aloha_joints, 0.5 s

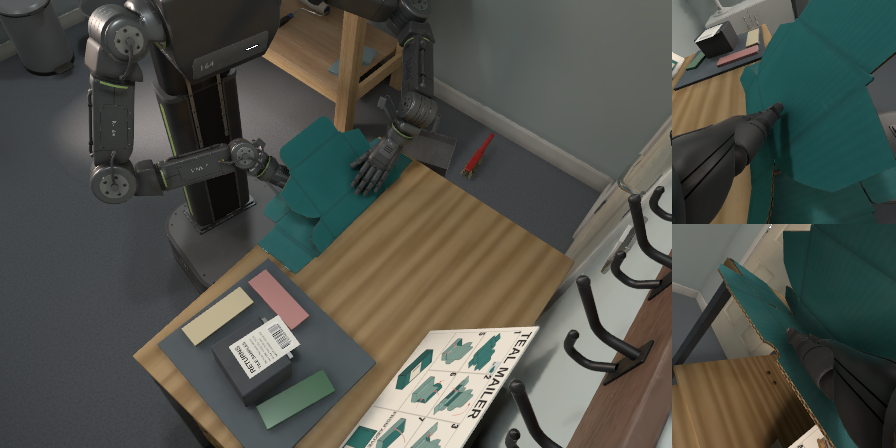R joints 17 31 -74 117 -12 -48 47, 340 43 785, 22 20 -95, 70 65 30, 25, tips 46 87 63, 22 120 82, 4 130 85, -15 121 82, -34 104 71. L joints 51 58 -69 102 95 -67 -27, 411 205 865, -37 8 -93, -35 91 21, 27, tips 48 -87 63, 22 -122 79, 4 -131 84, -15 -121 81, -33 -101 74. Torso joints 748. Base. Camera 996 -456 1868, -40 39 -83, 62 78 7
[0.894, 1.010, -1.211, 1.778, 1.656, -1.168, -0.463, 0.34, 0.048, -0.087, 0.063, 0.022, -0.122, 0.079, 0.004, -0.131, 0.084, -0.015, -0.121, 0.081, -0.033, -0.101, 0.074, 0.295, 0.541, -1.296, 2.041, -0.217, -0.836, 0.828, 0.31, 0.046, 0.087, 0.063, 0.022, 0.120, 0.082, 0.004, 0.130, 0.085, -0.015, 0.121, 0.082, -0.034, 0.104, 0.071, 0.748, 0.000, 0.000, 0.000]

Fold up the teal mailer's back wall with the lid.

[0.898, 0.986, -1.243, 1.780, 1.588, -1.172, -0.432, 0.16, 0.047, -0.087, 0.063, 0.023, -0.119, 0.082, 0.004, -0.128, 0.087, -0.015, -0.121, 0.083, -0.033, -0.103, 0.072, 0.323, 0.531, -1.313, 2.018, -0.143, -0.871, 0.803, 0.13, 0.046, 0.087, 0.063, 0.022, 0.111, 0.090, 0.005, 0.117, 0.096, -0.013, 0.110, 0.093, -0.034, 0.104, 0.071, 0.747, 0.000, 0.000, 0.000]
